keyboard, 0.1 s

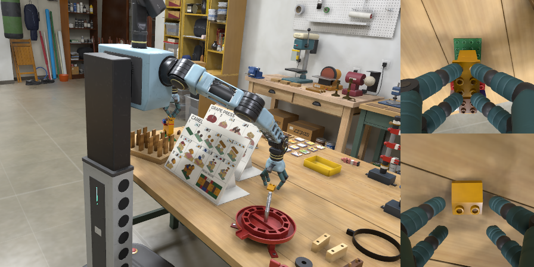R 393 697 1382, 7 99 12, -85 0 52, 45, tips 19 -30 131, 19 30 131, -19 30 131, -19 -30 131. L -131 558 1917, 0 100 1, -94 1 -33, 8, tips 19 11 130, 19 -13 130, -19 -12 129, -19 12 130. Base. Camera 1501, 2 33 94, 100 -7 0

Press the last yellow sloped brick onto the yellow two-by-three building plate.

L> f1 x8
